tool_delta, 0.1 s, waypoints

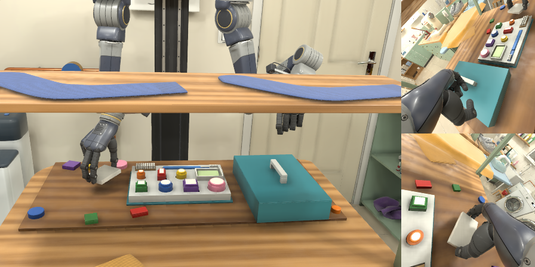R -253 485 954, -1 100 0, -45 0 -89, 78, tips 15 0 124, 23 93 126, 6 93 125, -10 40 59, -21 40 54. L 259 389 1050, 0 100 0, 48 0 88, 11, tips 18 -28 107, 17 -66 108, 6 -44 74, -10 -40 66, -21 -39 60. Base. Camera 541, 1 35 93, 100 -4 0

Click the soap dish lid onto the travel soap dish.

R535478475500500466485t501519500i500491501m500490500r500501498l500501498 L500500500500501500501t500500500i500500500m500500500r500500499l500500500 B500500500
